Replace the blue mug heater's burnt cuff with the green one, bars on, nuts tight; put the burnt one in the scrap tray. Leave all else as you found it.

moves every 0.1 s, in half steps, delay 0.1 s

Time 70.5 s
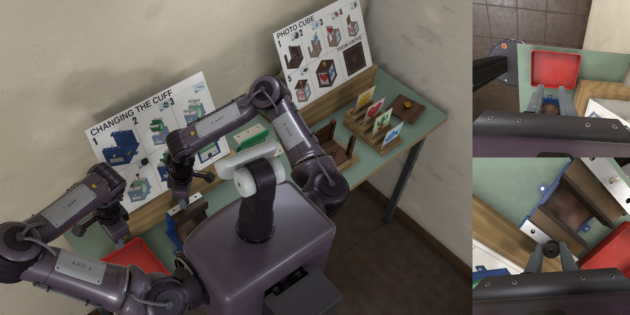C549 R471850505500600500500500400028e533738511 L431815447500600500436500577026e408717381

R507498500501400498500e494504498
R507498500501400498500e497510500
R507498500501400498500e494504498
R507498500501400498500
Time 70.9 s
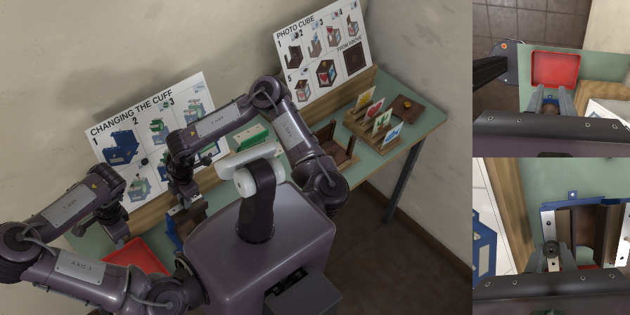C549 R471850505500600500570500429028e533738511 L431815446500600500436500577026e408717381

R506498502501400498500
R506498502501406498510
R506498502501444498508
R506498502501482498500
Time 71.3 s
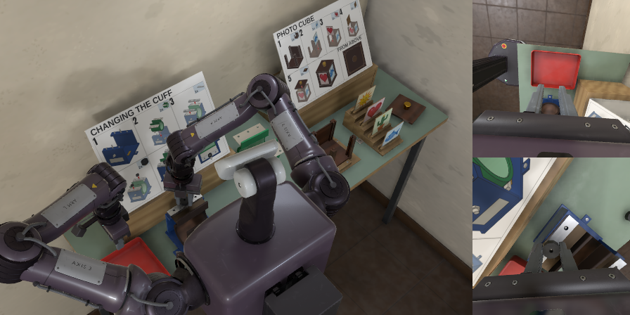C549 R471850505500600500600500496028e531734509 L431815446500600500436500577026e408717381

hold
hold
hold
hold
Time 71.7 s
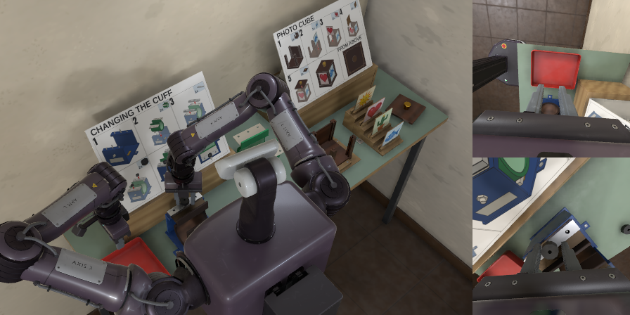C549 R472850505500600500600500504036e531733509 L431815447500600500436500577026e408717382

hold
hold
hold
R503500500500546500500
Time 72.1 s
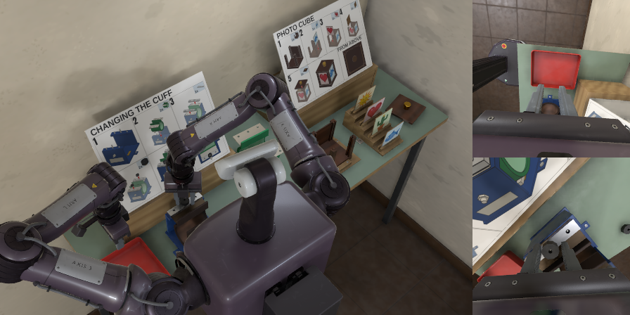C549 R471850505500600500600500504036e531733508 L431815446500600500436500577026e408717381

R501500498500592500500
R503498500500608500500
R503498500502610501500
R503500500502608501500
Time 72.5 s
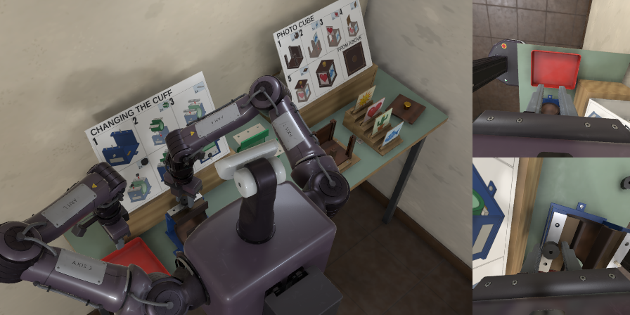C549 R471850505501600500587499450036e533738511 L431815446500600500436500577026e408717381

R503500500500608500500
R501498498499608502500e510526507
R501498498502608501500
R501498498502608501500
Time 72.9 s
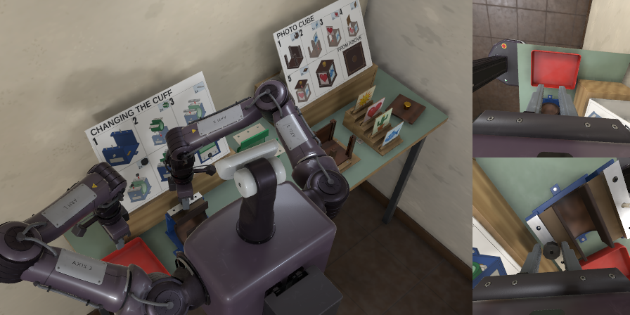C549 R471850505500600500521500402036e536745513 L431815447500600500436500577026e408717381

R504500498500608500500
R503500500500608500500
R503498500502610501500
R503498500500610500500e499510502
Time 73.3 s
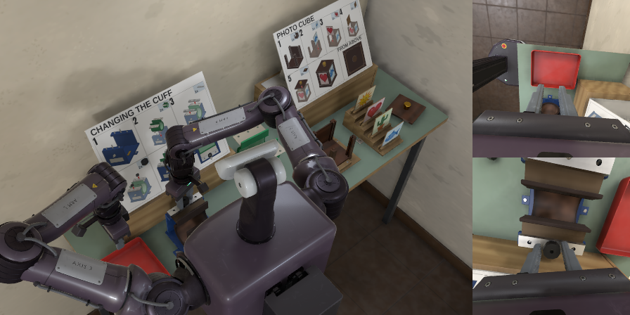C549 R471850505500600500433500425036e538751514 L431815447500600500436500577026e408717381

R501500498500608500500e494500498 Le499500504
R501498498502608501500e494500498 Le501500506
R502498497500608500500e496502499
R501498498500608500500e494500498
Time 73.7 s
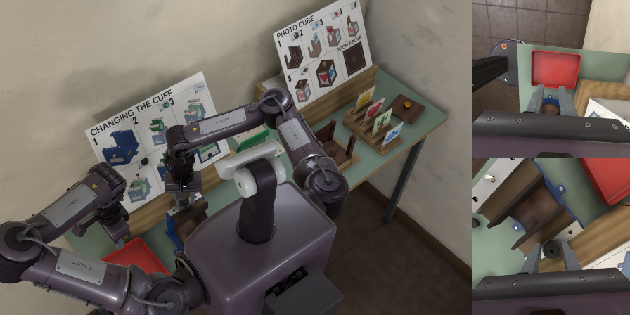C549 R471850505500600500400500500036e539753515 L431815446500600500436500577026e408717381

R503500500500608500500e496504499
R503498500500608500500e496500499
R503498500500608500500e496502499
R501498498502610501500e496500499
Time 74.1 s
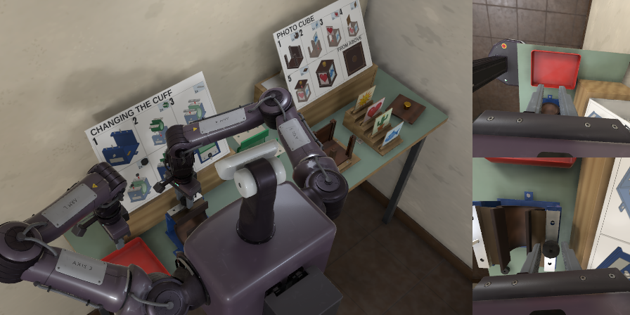C549 R471850505500600500433500574036e539753515 L431815447500600500436500577026e408717381

R504500498500610500500e497504500
R501498498500608500500e494500498
R503498500500600500486e496502499
R503498500500562500500
